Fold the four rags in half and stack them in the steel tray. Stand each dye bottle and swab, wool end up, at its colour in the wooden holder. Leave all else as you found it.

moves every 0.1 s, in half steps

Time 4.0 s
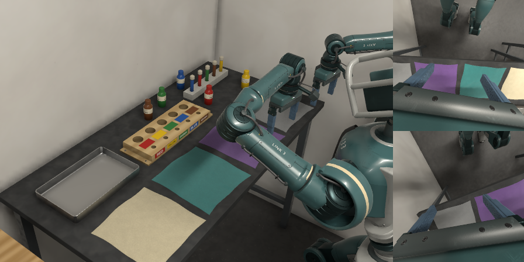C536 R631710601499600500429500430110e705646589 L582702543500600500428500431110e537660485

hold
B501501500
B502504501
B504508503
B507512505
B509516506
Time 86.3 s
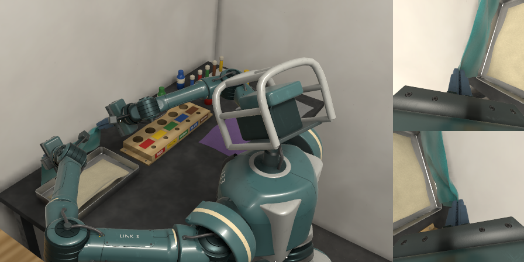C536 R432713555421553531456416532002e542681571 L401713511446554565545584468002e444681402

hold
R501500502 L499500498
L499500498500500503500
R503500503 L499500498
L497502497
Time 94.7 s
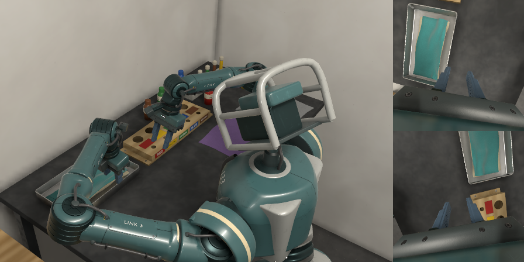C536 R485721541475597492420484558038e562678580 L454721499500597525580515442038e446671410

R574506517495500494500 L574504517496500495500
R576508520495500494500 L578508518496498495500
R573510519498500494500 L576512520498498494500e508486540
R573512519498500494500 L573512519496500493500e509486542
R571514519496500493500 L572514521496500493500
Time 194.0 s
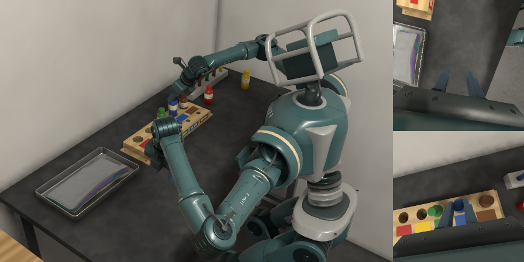C536 R490730627456584532558500581023e580681646 L490717496496596526581518445038e522696421

hold
hold
R502506499
R502512499
R500518500
R500520500
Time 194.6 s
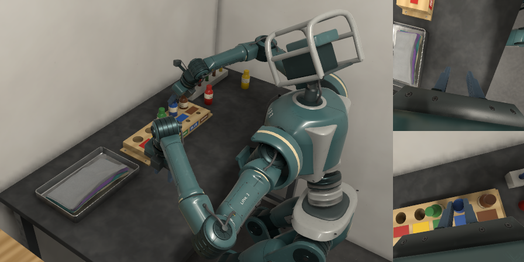C536 R491733627456584532558500581023e580682646 L490717496496596526581518445038e522696421

R500520500
R499514498
hold
R500502500
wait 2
R500500500500500500523
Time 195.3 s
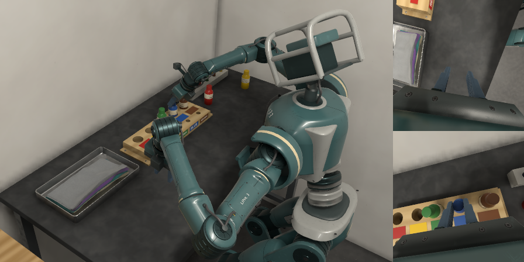C536 R490735627455584532558500581023e580684646 L490717496496596526581518445038e522696421

R500498500
hold
hold
hold
hold
hold
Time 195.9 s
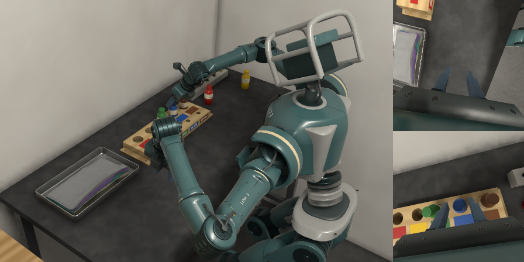C536 R490735627455584532558500581046e580684646 L490717496496596526581518445038e522696421

R503488497
R505478496
R506470498
R507468496
R510476497
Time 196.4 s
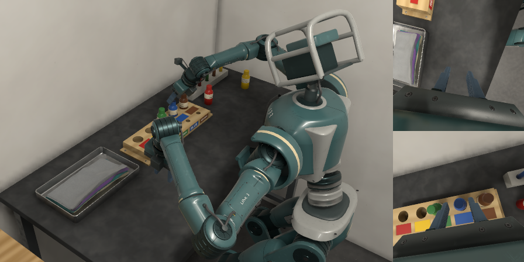C536 R492729626455584532558500581046e581681647 L490717496496596526581518445038e522696421

R515486503
R527490514
R540492524
R550494531
R555494540e560496528
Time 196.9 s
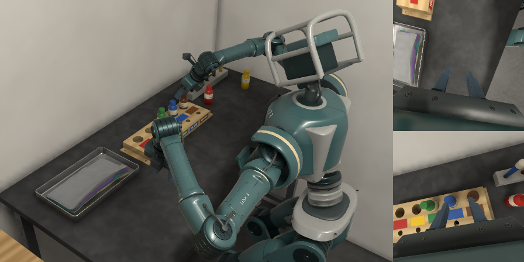C536 R501726631455584532558500581046e590680652 L490717496496596526581518445038e522696421

R556496545e563496526
R553498545e565502524
R547502544e558506519
R543502542
R540504539
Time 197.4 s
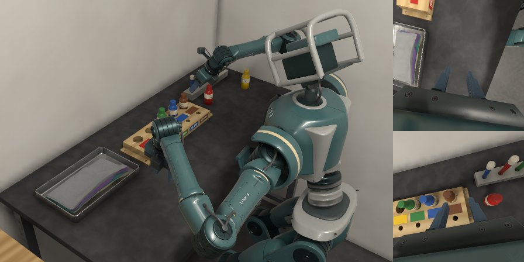C536 R515726643455584532558500581046e607681658 L490717496496596526581518445038e522696421

R539504540
R539506540
R539508540
R535510539
R531510534
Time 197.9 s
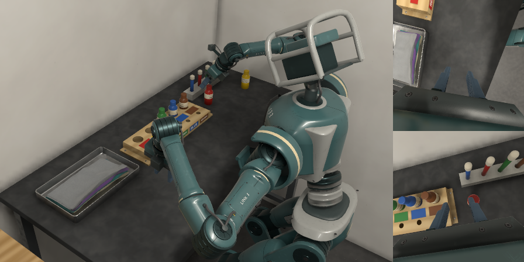C536 R525728655455583532558500581046e621684661 L490717496496596526581518445038e522696421

R526508531
R522506526
R517506520
R513506515
R508504509
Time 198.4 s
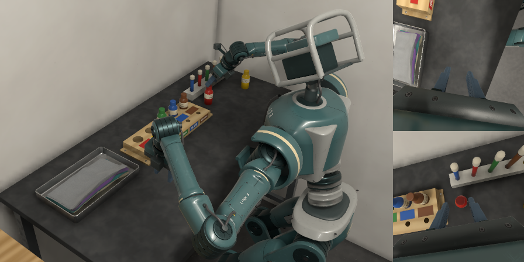C536 R530730661455583532558500581046e628687661 L490717496496596526581518445038e522696421

hold
hold
hold
R497508503
R493516504
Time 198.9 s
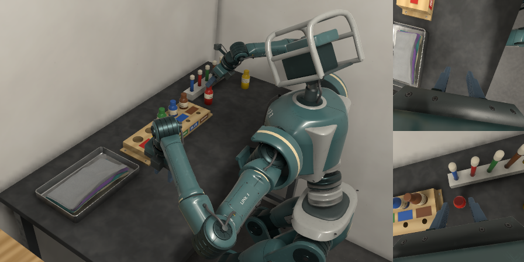C536 R530731662455584532558500581046e628687661 L490717496496596526581518445038e522696421

R490524506e487500500
R488526507
R491524508499502498500
R491520505
hold
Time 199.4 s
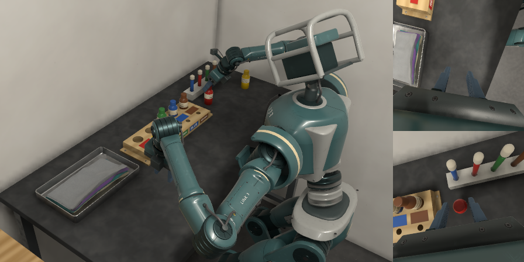C536 R527737664456584532559500581046e625688661 L490717496496596526581518445038e522696421

R500502500
hold
hold
R500500500500500500496
hold
R500500500500500500496
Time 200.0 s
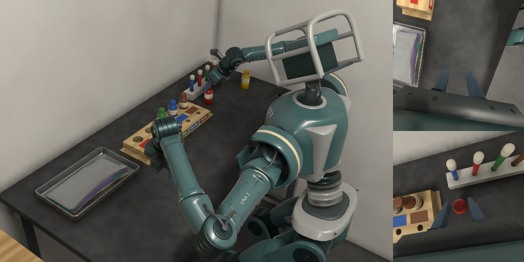C536 R528737664456584532559500581042e625688661 L490717496496596526581518445038e522696421

hold
R500500500500500500496
hold
R500500500500500500496
hold
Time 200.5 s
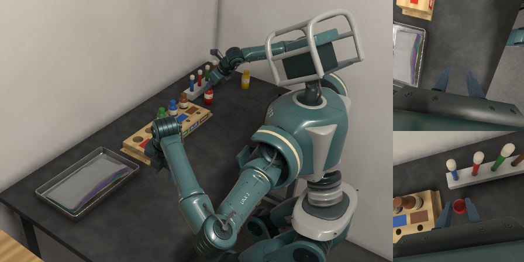C536 R528737664456584532559500581031e625688661 L490717496496596526581518445038e522696421

R500500500500500500496
hold
R500500500500500500496
hold
R500500500500500500496
hold
R500500500500500500496
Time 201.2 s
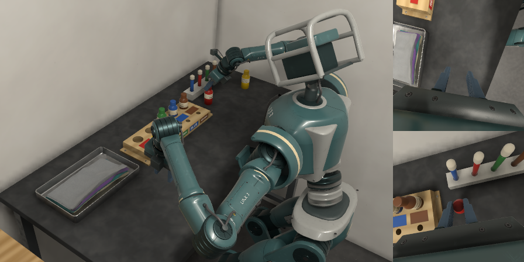C536 R528737664456584532559500581023e625688661 L490717496496596526581518445038e522696421

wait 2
R500492500
R501482502
R503474500
R503474497
R501474494
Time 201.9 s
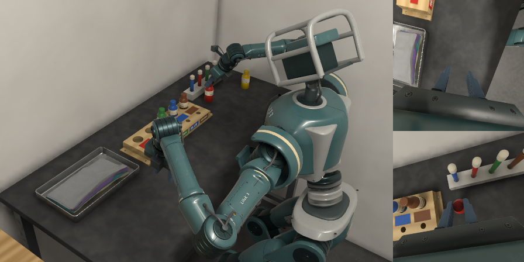C536 R528732663456584532559500581023e626687661 L490717496496596526581518445038e522696421

R499472490
R495470481
R491472474
R487476466
R484482462e473482496
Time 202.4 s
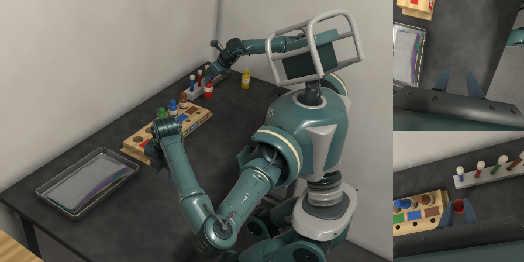C536 R527725658456584532559500581023e622684661 L490717496496596526581518445038e522696421

R481488459e471482496
R478492458
R474496454
R472498451
R466496447
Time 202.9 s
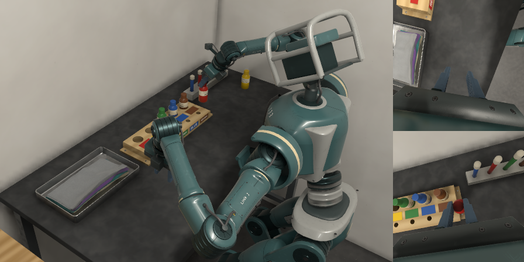C536 R520723645456584532559500581023e612680659 L490717496496596526581518445038e522696421

R464496444
R464498444
R462500445e445486481
R464500447e444484476
R464500447
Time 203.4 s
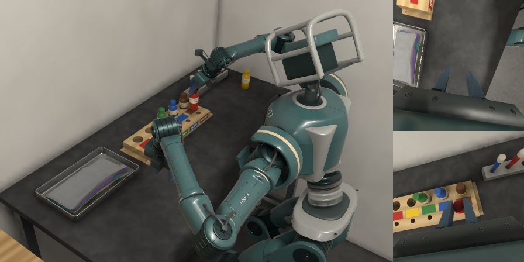C536 R510723630456584532559500581023e596677654 L490717496496596526581518445038e522696421

R464500447
R462500445
R461498447
R461498447
R459500448
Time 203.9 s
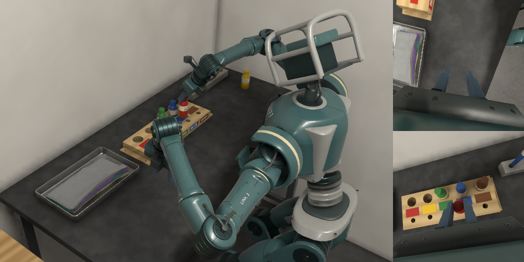C536 R500723615457584531559500581023e581676645 L490717496496596526581518445038e522696421

R459500451
R457498452
R456498453e456494456
R453500456e456496453
R450500459e459500454
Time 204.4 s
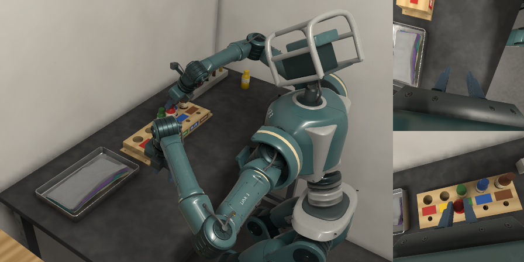C536 R488723601457585531559500581023e568675633 L490717496496596526581518445038e522696421

R451500463
R453500466
R456502469
R457502471
R458500475
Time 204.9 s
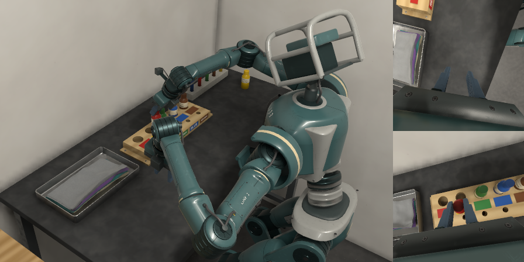C536 R475723592457585531559500581023e558677620 L490717496496596526581518445038e522696421

R462500477
R465502480
R466504481
R470506483501500502500
R473508486
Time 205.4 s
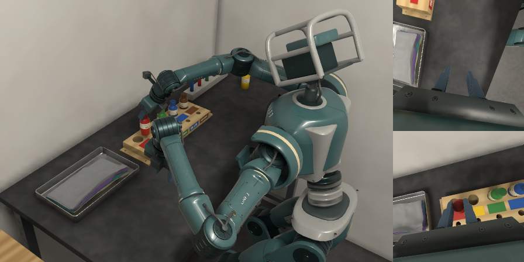C536 R465724586457584532559500581023e552679608 L490717496496596526581518445038e522696421

R474508488
R475508489
R480508491
R485506494
R492502496
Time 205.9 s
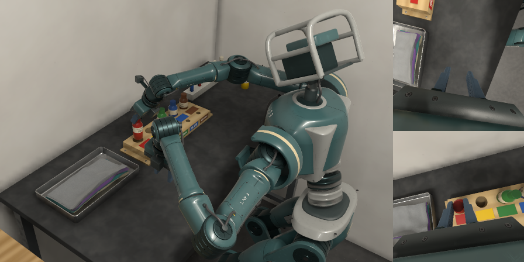C536 R459727583456584532559500581023e549682600 L490717496496596526581518445038e522696421

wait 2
R500500500
hold
R500502500
R501504502
R501504502
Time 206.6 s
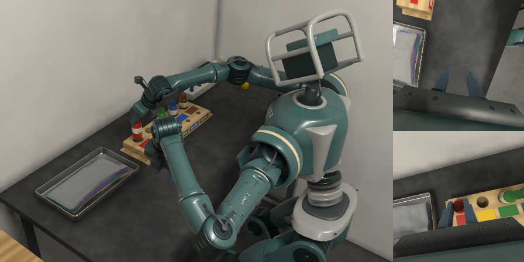C536 R458727583456584532559500581023e549683600 L490717496496596526581518445038e522696421

R501504502
R501506502
R501506502
R500506500
R500508500
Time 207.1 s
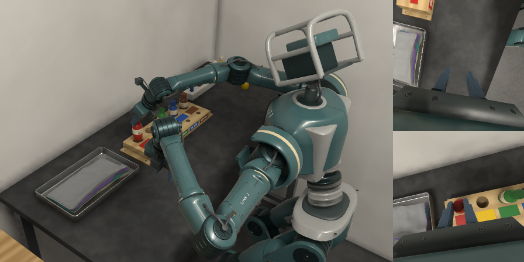C536 R459729584456584532559500581023e549683600 L490717496496596526581518445038e522696421

R500508500
R500506500
hold
hold
hold
R502506499
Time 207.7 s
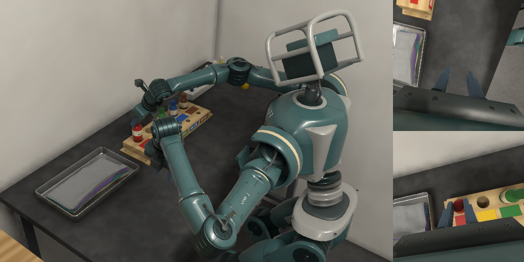C536 R459730584456584532559500581023e549684600 L490717496496596526581518445038e522696421

R502512499
R500518500
R500520500
R500518500
R500514500
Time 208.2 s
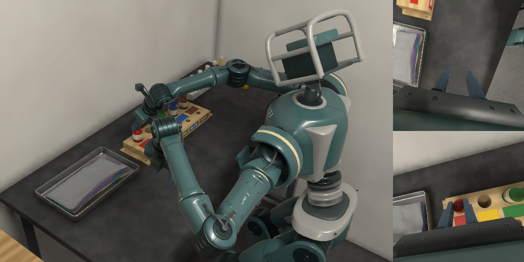C536 R459735583456584532559500581023e549686601 L490717496496596526581518445038e522696421

hold
hold
hold
R500502500500500500523
hold
hold
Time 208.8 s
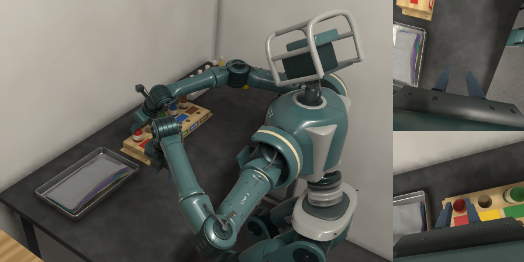C536 R459736584456584532559500581035e549687601 L490717496496596526581518445038e522696421

hold
hold
hold
hold
R503482497
R506466495
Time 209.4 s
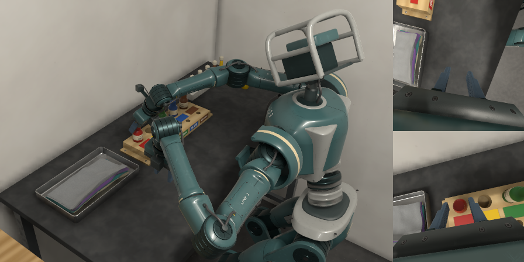C536 R459734583456584532559500581046e549686601 L490717496496596526581518445038e522696421

R509464495
R513470497
R522478505
R534484516
R553488532
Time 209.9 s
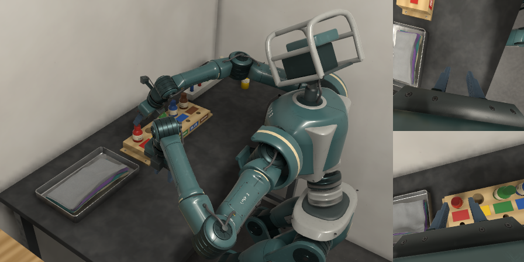C536 R464726584456584532559500581046e552681607 L490717496496596526581518445038e522696421

R568490545500498500500
R576494557
R578498565
R575498571
R571500573
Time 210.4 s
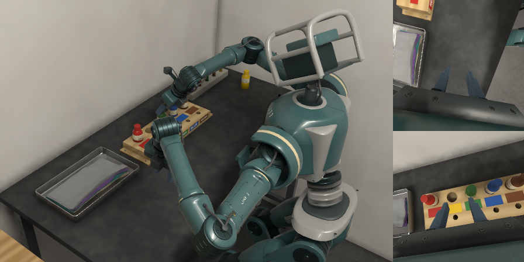C536 R484725600455583532558501581046e566677632 L490717496496596526581518445038e522696421

R571500573
R573500575
R574500576e581500560
R574502576e586500553
R573502575e589504548
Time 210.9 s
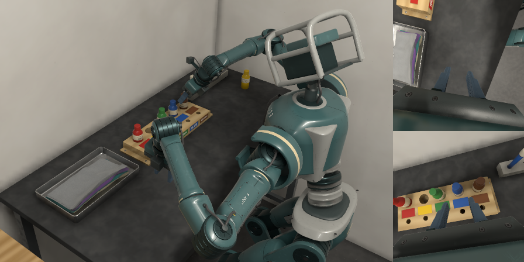C536 R505725621455583532558501581046e588677650 L490717496496596526581518445038e522696421

R573500575500500497500e593508542
R574500576e598512536
R573502575e600516529
R571500576e598518520
R571498576e602516514
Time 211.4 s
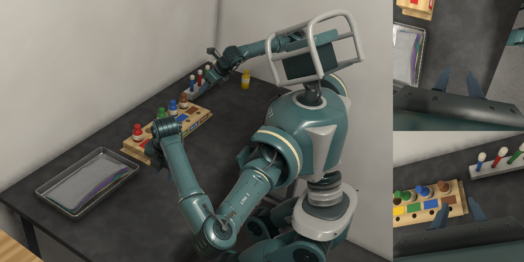C536 R525725642455584532558500581046e615680660 L490717496496596526581518445038e522696421

R573500575
R574502576
R571502576
R571500576
R571500576
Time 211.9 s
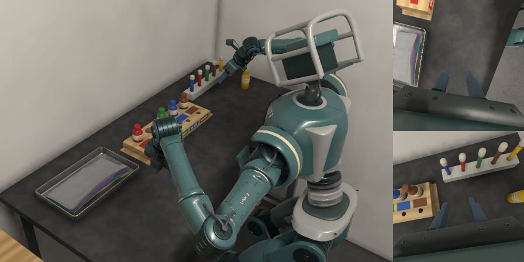C536 R545725664455584532558500582046e642687659 L490717496496596526581518445038e522696421

R570502574
R565504571499500498500
R559506565
R553508560
R549510556
